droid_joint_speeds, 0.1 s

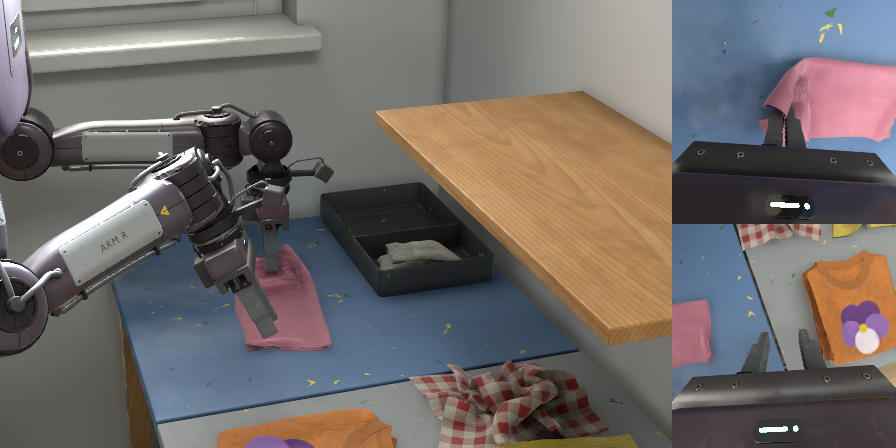R joints 7 30 -41 115 -41 -88 91, 421 -123 130, 43 -18 -88, -11 -98 15, 36. L joints 2 -3 2 90 -1 -92 0, 462 208 46, 0 -6 -100, 1 -100 6, 3. Torso joints 844. Base. Camera 300 -1371 845, 15 90 -42, 99 -16 1

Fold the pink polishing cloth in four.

[-0.01, 0.02, -0.01, 0.03, 0.01, 0.00, 0.02, 0.67, -0.60, -0.09, -0.20, 1.09, 0.02, 0.30, 0.09, 1.00, 0.001, 0.000, 0.000, 0.00]
